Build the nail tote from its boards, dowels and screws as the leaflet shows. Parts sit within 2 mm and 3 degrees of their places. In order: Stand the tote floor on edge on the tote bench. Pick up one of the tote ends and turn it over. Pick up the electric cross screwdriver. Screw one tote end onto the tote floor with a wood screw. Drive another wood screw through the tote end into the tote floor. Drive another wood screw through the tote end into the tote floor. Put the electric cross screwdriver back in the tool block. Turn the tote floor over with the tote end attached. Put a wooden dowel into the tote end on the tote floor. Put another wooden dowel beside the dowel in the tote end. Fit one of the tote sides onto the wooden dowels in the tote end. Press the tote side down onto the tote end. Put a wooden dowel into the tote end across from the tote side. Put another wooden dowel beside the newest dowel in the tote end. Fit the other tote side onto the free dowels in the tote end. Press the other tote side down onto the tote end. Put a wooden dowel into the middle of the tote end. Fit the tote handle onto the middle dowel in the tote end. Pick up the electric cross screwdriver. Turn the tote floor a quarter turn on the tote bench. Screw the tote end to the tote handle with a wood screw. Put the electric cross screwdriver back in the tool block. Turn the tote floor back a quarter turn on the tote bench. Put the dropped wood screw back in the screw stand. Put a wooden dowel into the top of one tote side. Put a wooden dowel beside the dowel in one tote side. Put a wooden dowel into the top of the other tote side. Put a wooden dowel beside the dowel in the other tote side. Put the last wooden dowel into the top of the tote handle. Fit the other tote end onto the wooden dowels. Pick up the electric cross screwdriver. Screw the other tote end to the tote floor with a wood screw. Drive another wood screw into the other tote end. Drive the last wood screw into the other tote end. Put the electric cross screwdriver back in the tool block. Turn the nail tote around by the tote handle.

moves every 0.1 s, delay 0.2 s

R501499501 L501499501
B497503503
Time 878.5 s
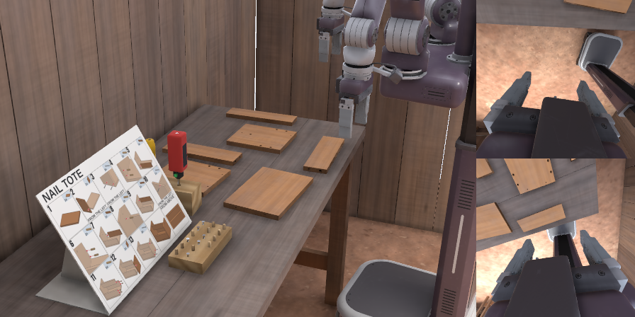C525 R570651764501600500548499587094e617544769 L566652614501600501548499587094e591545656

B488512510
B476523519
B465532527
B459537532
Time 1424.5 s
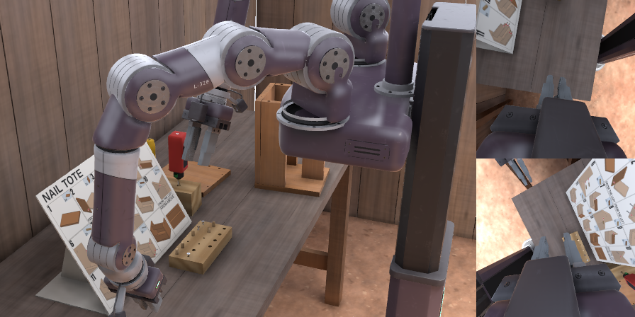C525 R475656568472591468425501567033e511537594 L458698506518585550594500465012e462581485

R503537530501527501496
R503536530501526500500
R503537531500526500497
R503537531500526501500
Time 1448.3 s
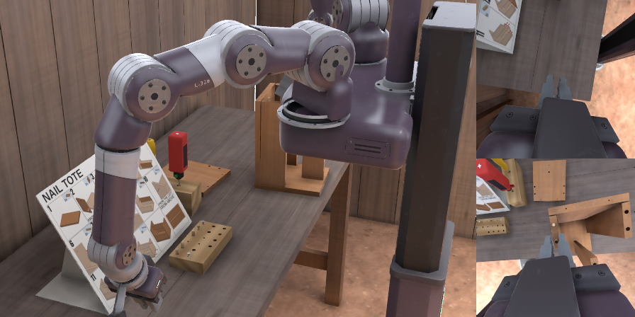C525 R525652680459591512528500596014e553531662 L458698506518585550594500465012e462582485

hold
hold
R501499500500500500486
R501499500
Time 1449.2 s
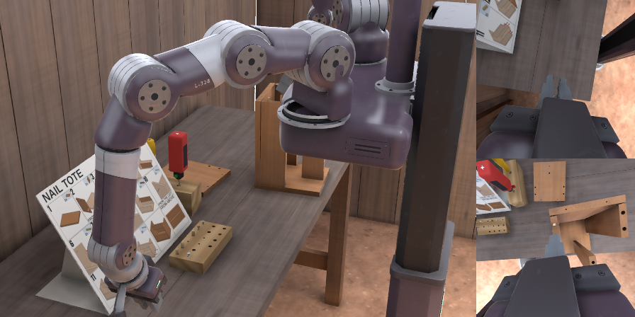C525 R525651680460591512528500596000e553530661 L458698506518585550594500465012e462582485

R501508500
R501508500
R501508500
R501511500
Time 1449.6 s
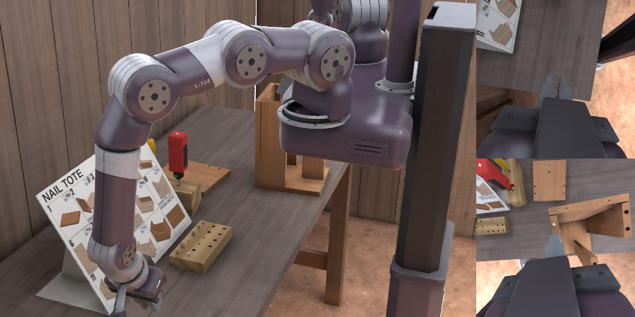C525 R525653680459591512528500596000e552532662 L458698506518585550594500465012e462581485

R501513500
R501515500
R501516500
R501517500
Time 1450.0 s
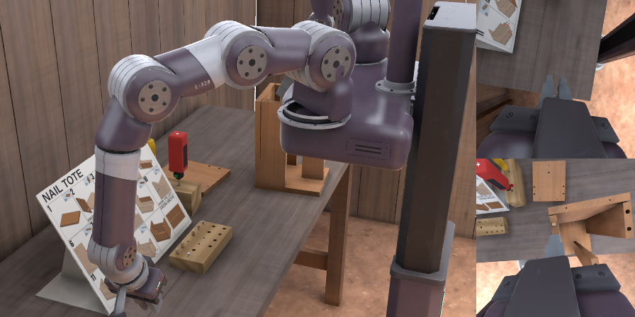C525 R525654680459590513528499596000e552534663 L458698505518585550594500465012e462582485

R501516500
hold
hold
R501515500
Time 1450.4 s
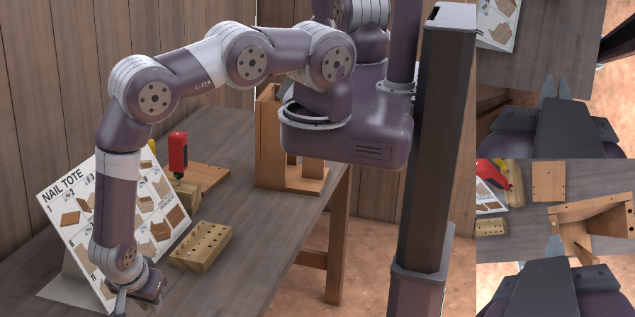C525 R525656680458590513528499596000e553535664 L458698505518585550594500465012e462582485

R501516500
R501516500
hold
hold
R500511500498500498510
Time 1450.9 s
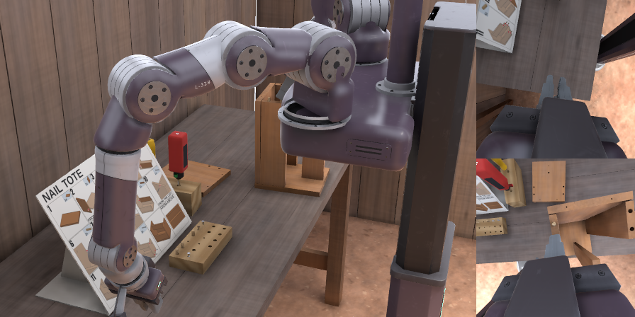C525 R525656680458590513527499596000e553536664 L458698505518585550594500465012e462581485

R500505500
R498493501
R496483498
R490484487
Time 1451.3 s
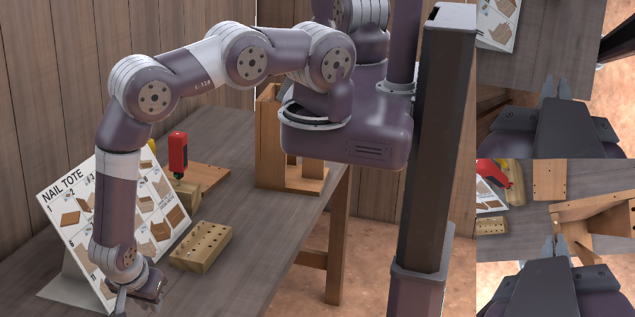C525 R525655679459590512527500596010e552535663 L458698506518585550594500465012e462581485

R484494475500501500503
R477509464
R472521459
R471527457499501501500
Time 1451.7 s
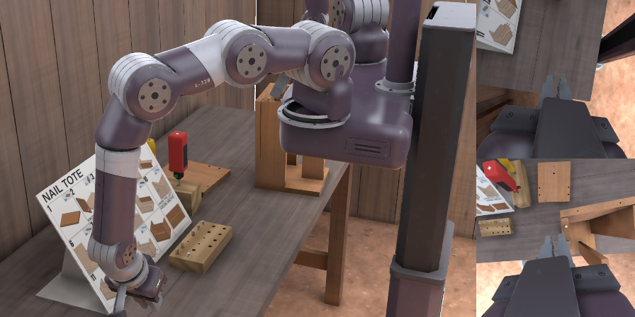C525 R519653670460591512529500596013e546532655 L458698506518585550594500465012e462581485

R470528457499501501503
R471527457
R471527456500501501500
R472527456
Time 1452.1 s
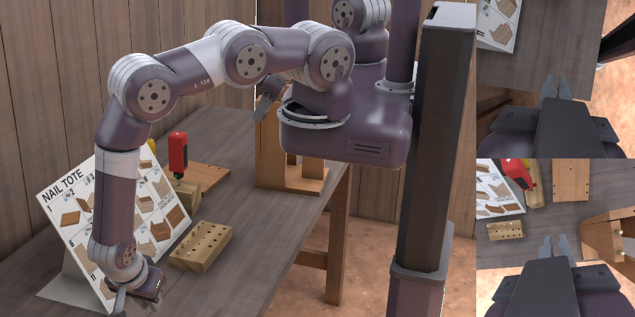C525 R506665652460591513530500595016e530543645 L458698506518585550594500465012e462581485

R471527456499501501503
R471527456
R470527456499501501500
R470528455
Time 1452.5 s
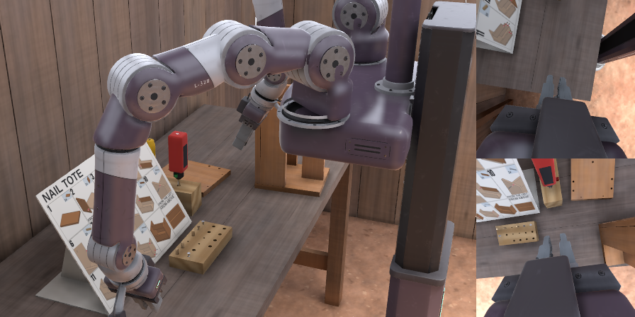C525 R494676634460591514532500595019e514554627 L458698506518585550594500465012e462581485

R470527456499501501503
R470527456
R471527456499501500500
R471527456
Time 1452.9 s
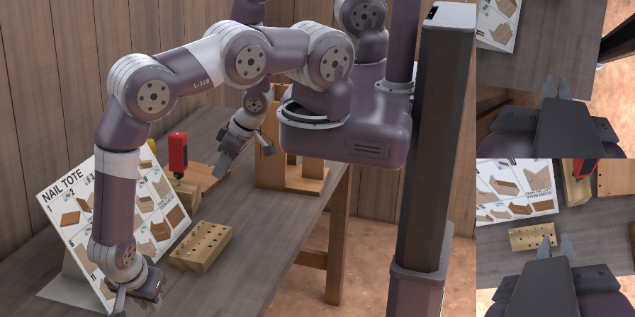C525 R482688615460591515533499594022e506566607 L458698506518585550594500465012e462581485

R470527456
R470527456499501501500
R471527457
R474527461
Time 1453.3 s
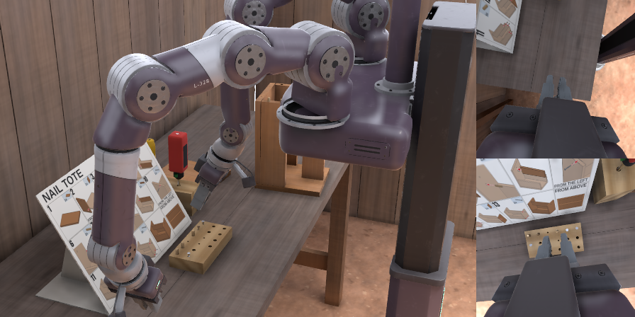C525 R470700597461591516535499594022e502578591 L458698506518585550594500465012e462581485

R478527468499500500500
R485523479
R492516490
R497508497499500501500
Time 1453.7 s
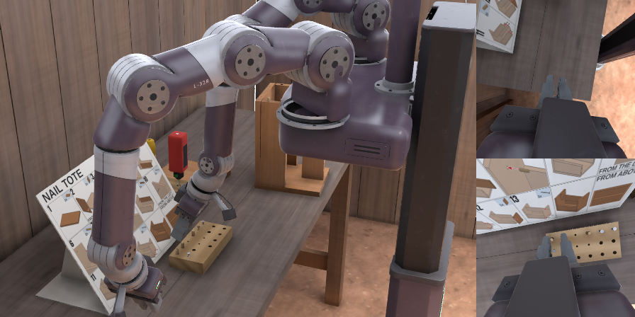C525 R461711584461591516536499593022e500591582 L458698506518585550594500465012e462581485

hold
hold
hold
hold
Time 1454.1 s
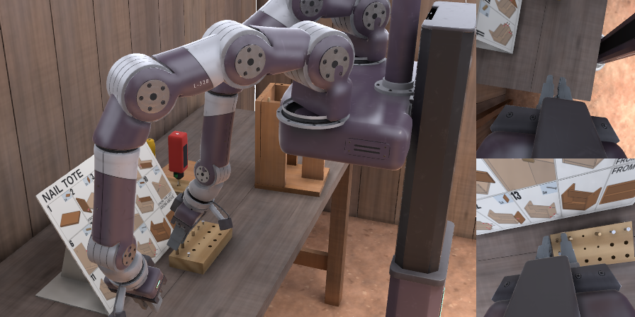C525 R460713583460591515536500593022e500593582 L458698506518585550594500465012e462581485

hold
hold
R500499501
hold
R501499501
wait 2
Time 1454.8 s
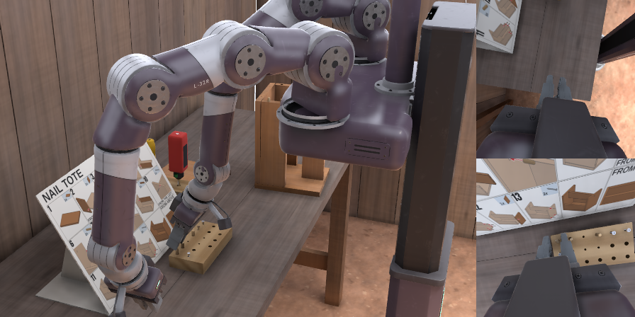C525 R460713583460591515536500593022e499593582 L458698506518585550594500465012e462581485

R502502501
R502505501
R502508501
R502510501
R502509501
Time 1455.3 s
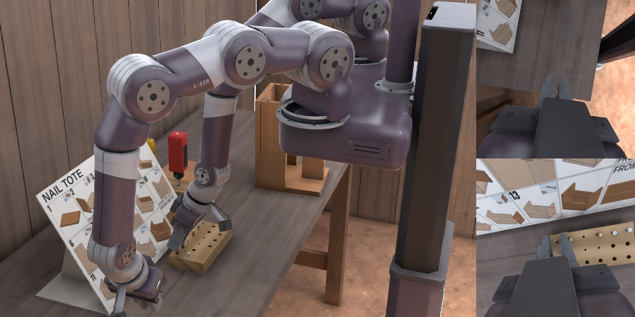C525 R460715583460591515536500593022e500596582 L458698506518585550594500465012e462581485

R502506501
hold
hold
hold
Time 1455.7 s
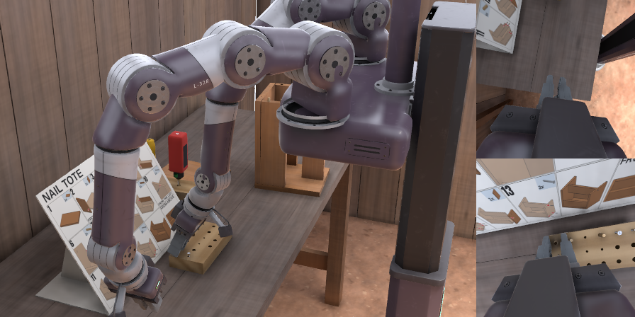C525 R460718583460591515536500593022e500599582 L458698506518585550594500465012e462581485

R501499500500500500478
hold
hold
hold
hold
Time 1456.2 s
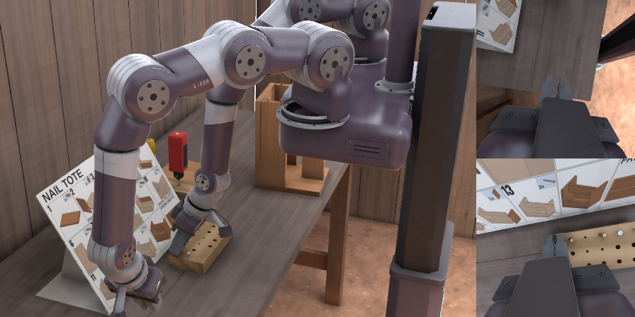C525 R460718583460591515536500593006e500599582 L458698506518585550594500465012e462581485

hold
R501496501
R502491501
R503482503
R504475507
R509470518
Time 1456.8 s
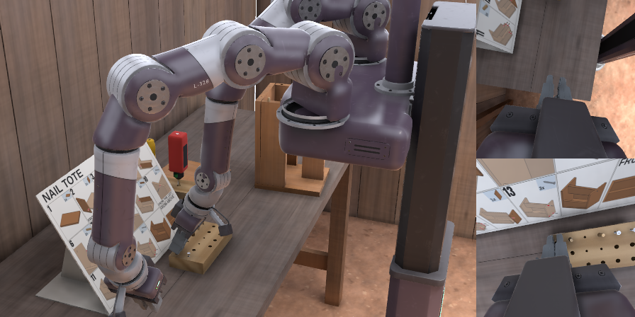C525 R461716583460591515536500593006e500595582 L458698506518585550594500465012e462581485

R515467529500500500500
R520467541
R524469548
R525471552501499500500
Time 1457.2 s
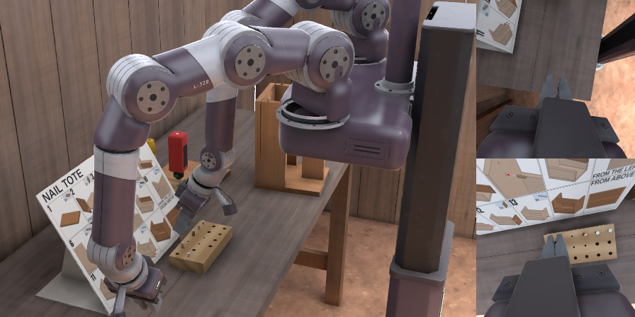C525 R464703591460591514535501594006e501581590 L458698506518585550594500465012e462581485

R524470553
R524470553
R523471553501500500500
R523471553
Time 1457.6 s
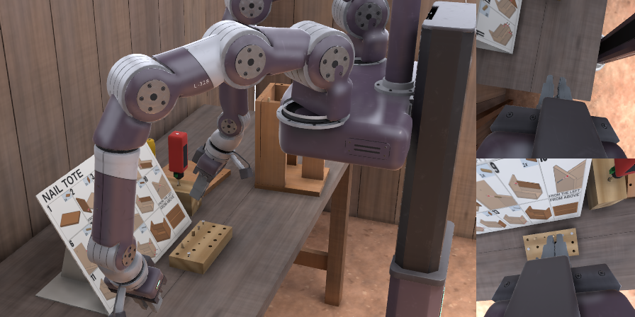C525 R473691612460591514534501594006e504567608 L458698506518585550594500465012e462581485

R522471553501500500500
R522472553501499500500
R522472553e530474543
R522472554
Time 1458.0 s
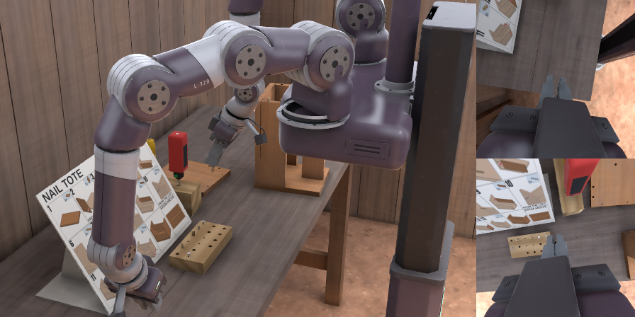C525 R482679634460591513533501594006e511556628 L458698506518585550594500465012e462582485

R523472554501500499500
R523472554
R523473554501499500500
R523474555
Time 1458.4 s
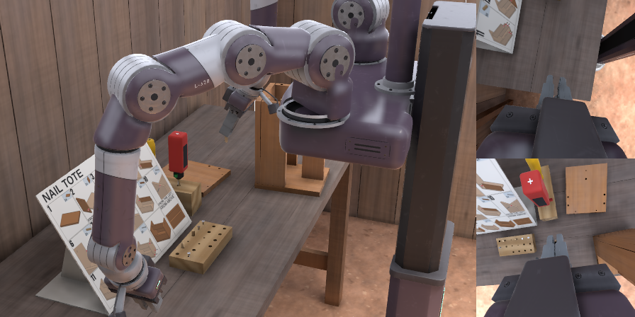C525 R490667655459591513532501595006e524545644 L458698506518585550594500465012e463582485

R524476555
R526477554500500499500
R527477553500499499500
R529478552
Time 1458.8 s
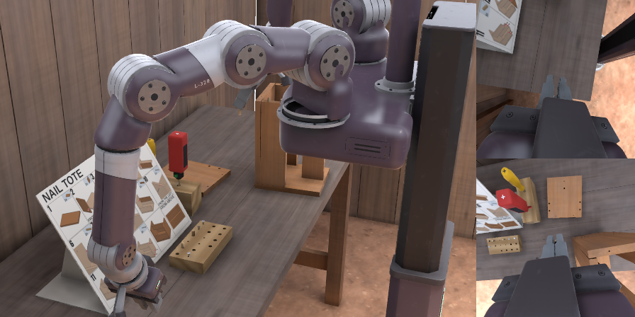C525 R499657677459590512531501595006e535536658 L458698506518585550594500465012e462582485

R531480551501499500500
R533482549
R535484547
R536488543
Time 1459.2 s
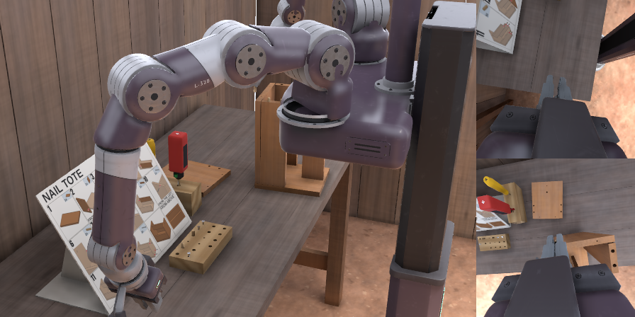C525 R510648698459590511529501596006e545531669 L458698506518585550594500465012e462582485

R536492539500499499500
R529501530
R521511520
R511517510501500500500
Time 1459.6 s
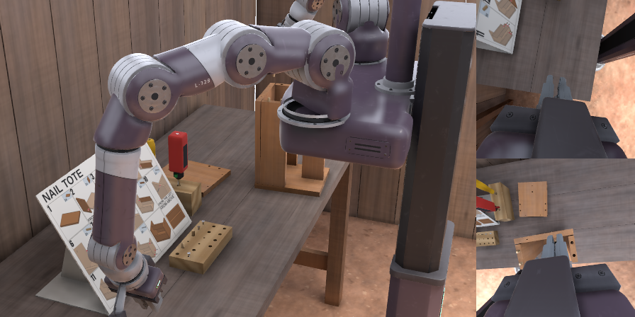C525 R524644716459590511528501596006e555533675 L458698506518585550594500465012e462582485

R504518503
R501513499
R501507499
hold
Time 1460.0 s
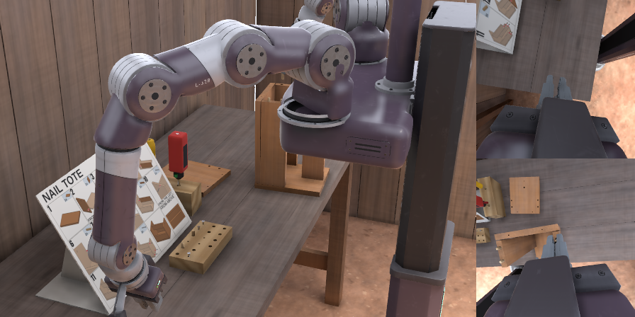C525 R528651719459591511527501596006e556539679 L458698506518585550594500465012e462582485

R501500499
hold
hold
hold
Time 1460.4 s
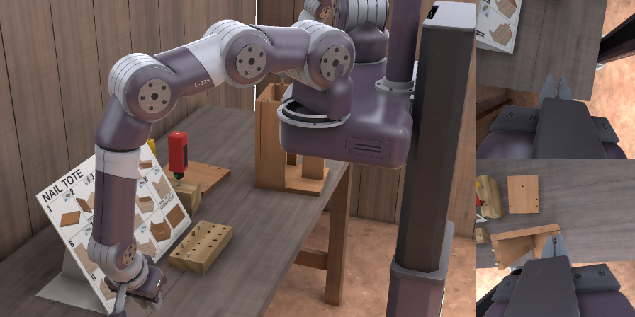C525 R528652719459590511528501596006e556539680 L458698506518585550594500465012e462582485

hold
R501499499
R501499498
hold
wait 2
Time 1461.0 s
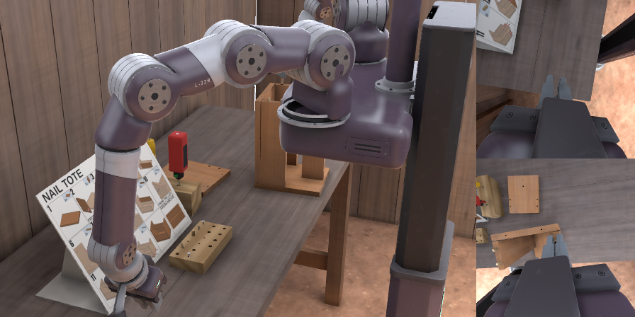C525 R527652719459590511528501596006e556539679 L458698506518585550594500465012e462582485

R501500500
R501502501500501501500
R501503501
R501504500
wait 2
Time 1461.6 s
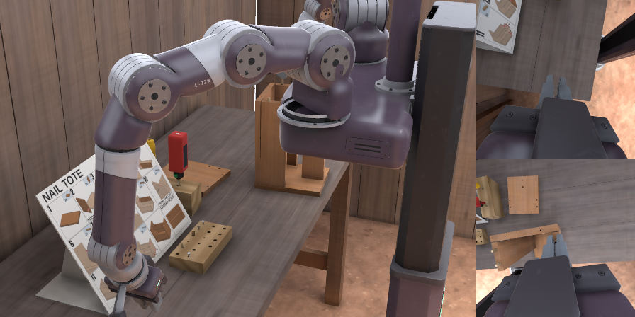C525 R527653720458590511528501596006e556540680 L458698506518585550594500465012e462582485

hold
R501502499
R501505499
R501507500
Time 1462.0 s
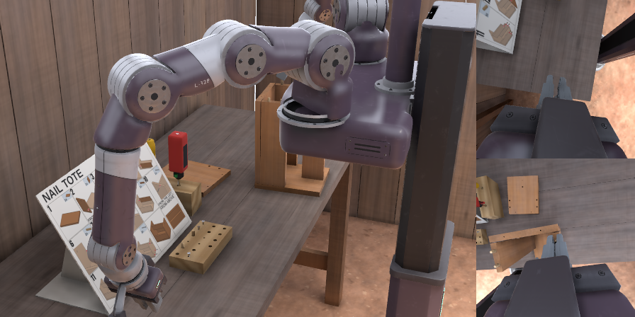C525 R527654719458590512528501596006e556541680 L458698506518585550594500465012e462582485

R501507500
R501506500500500499500
hold
R501503500
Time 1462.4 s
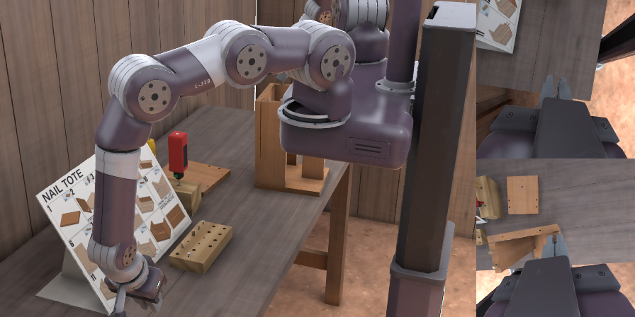C525 R527655719458590512528501596006e556542681 L458698506518585550594500465012e462582485

R501502500500500500510
R501501500500500500508
hold
hold
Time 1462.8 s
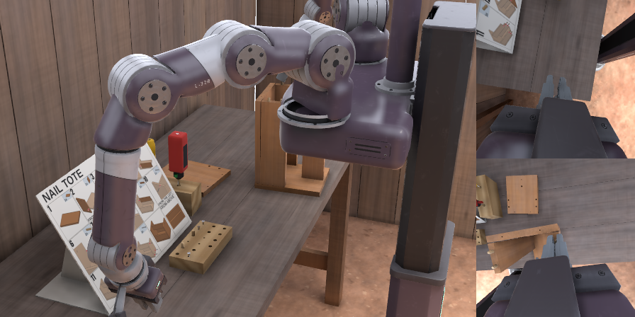C525 R527656719458590512528500596016e556542681 L458698506518585550594500465012e462582485

R502497499
R503491498500500499500
R503486498
R502487499500500499500
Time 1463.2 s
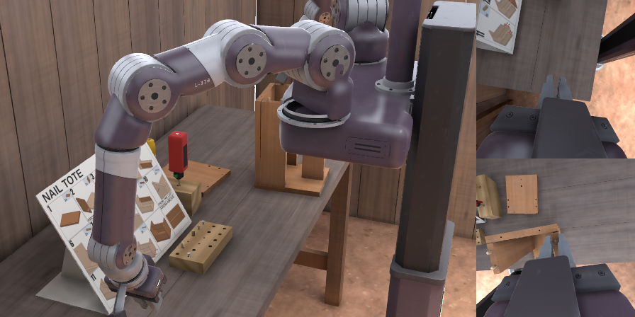C525 R528655719458590512528500596014e556541680 L458698506518585550594500465012e462582485

R502491499
hold
hold
hold
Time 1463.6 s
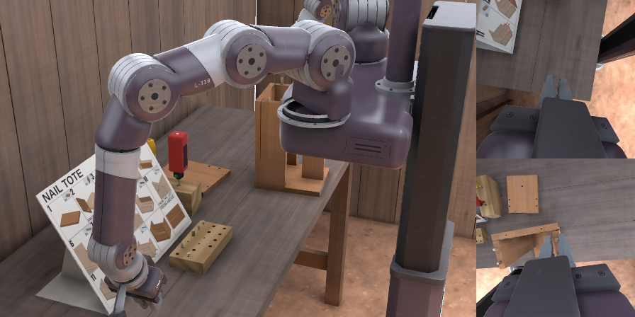C525 R528651719460591512528500596014e556537679 L458698506518585550594500465012e462582485

R501499500500500500486
hold
R501499499
hold
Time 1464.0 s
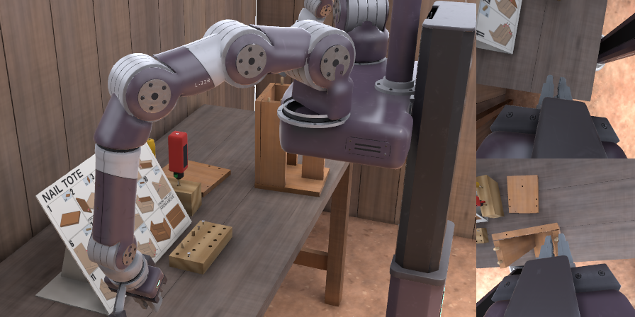C525 R528651719460591512528500596000e556537679 L458698506518585550594500465012e462582485

R501501499
R501505500
R501507500
R501508500
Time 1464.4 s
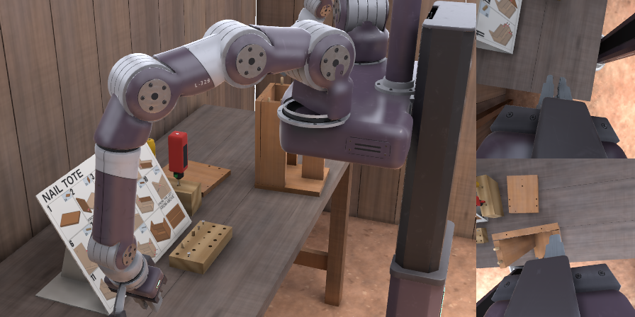C525 R528652719460591512528500596000e556538679 L458698506518585550594500465012e462582485

R501507499
R501508498
R501511499
R501514499
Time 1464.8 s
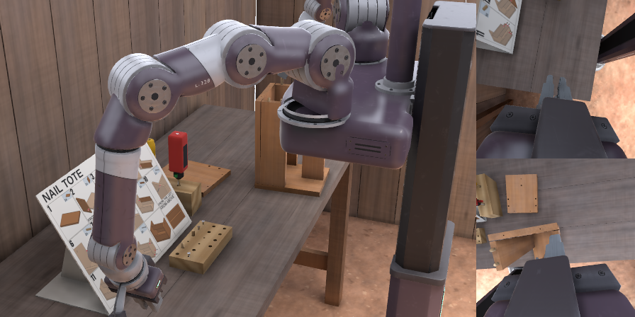C525 R528653719459591513528499596000e556540680 L458698506518585550594500465012e462582485

R501516499
R501517499
R501517499
hold
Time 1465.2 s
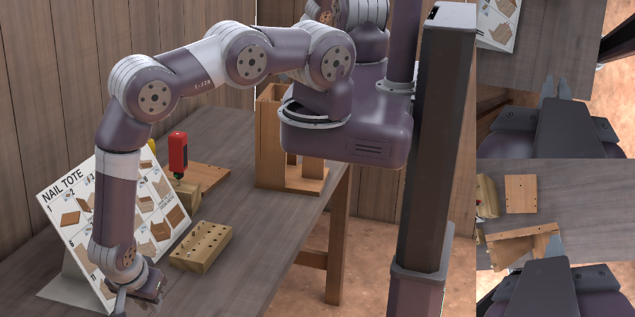C525 R528655719459590513528499596000e557542681 L458698505518585550594500465012e462582485

hold
hold
R500517499
R500520499
R500520499
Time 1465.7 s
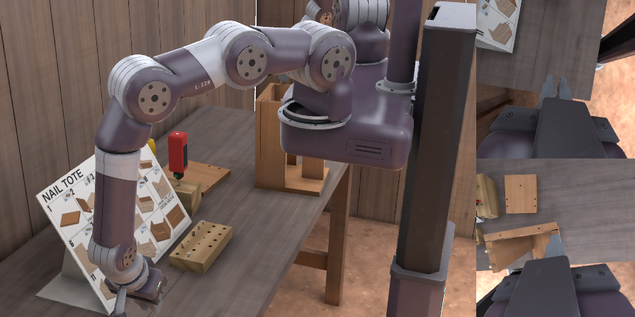C525 R528656719458590513528499596000e557543681 L458698505518585550594500465012e462582485

hold
hold
R499513499498500498510
R499508499498500498509
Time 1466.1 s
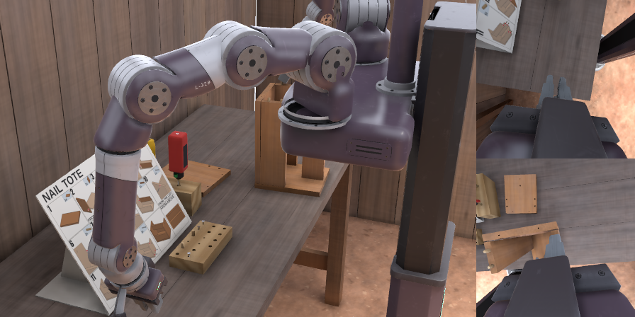C525 R529656719458590514528499596000e557543682 L458698505518585550594501465012e462581485

R497495499
R499501501500500500500 L500500501
hold
L500499501
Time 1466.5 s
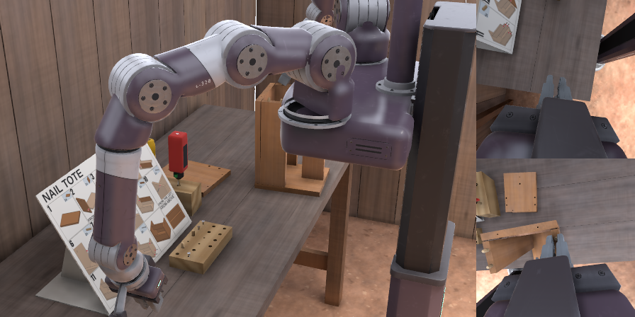C525 R529658719459590512528500596009e557543681 L458698506518585550594500465012e462582485

R500501501500500500505
hold
R500501500
R500501500500500500497
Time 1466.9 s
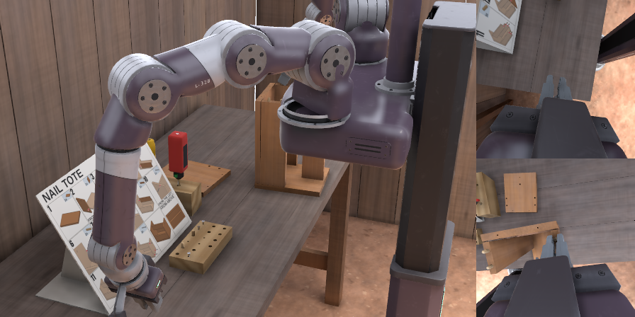C525 R529658719459590513529500596013e557543681 L458698506518585550594500465012e462582485

hold
hold
R501499500
R500495500500500500504
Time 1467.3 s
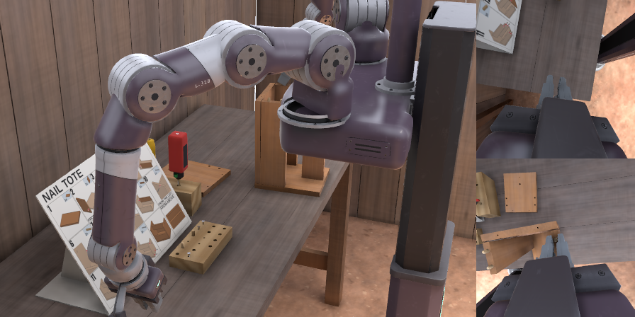C525 R528658719459590512529500596010e557543681 L458698506518585550594500465012e462582485

R499486499
R496479496
R487480487
R477486477500500501505
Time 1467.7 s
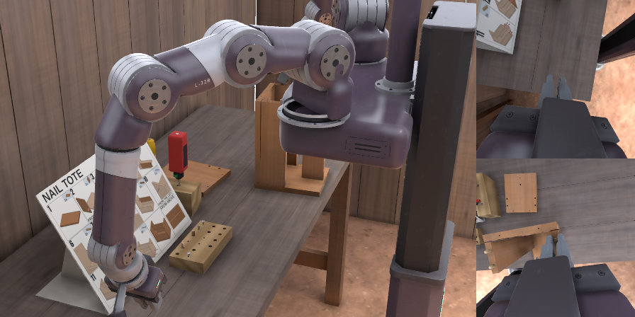C525 R528654719459590513529500596010e556539679 L458698506518585550594500465012e462582485

R468497468500501501500
R463507462
R461514456500501500500
R463516454500501500500
